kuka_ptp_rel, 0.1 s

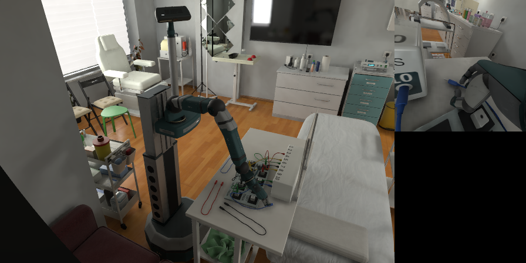R joints 13 71 83 -18 38, 719 -121 870, 29 31 -91, 74 -68 0, 9, tips 18 29 106, 18 64 108, 7 43 74. Torso joints 798. Base. Camera 936 -1193 1915, -45 74 -49, 86 50 -3

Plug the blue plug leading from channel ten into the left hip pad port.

PTP_REL {A1 -0.20, A2 0.93, A3 -1.84, A4 0.91, A5 0.14}
GRIP(9.8)
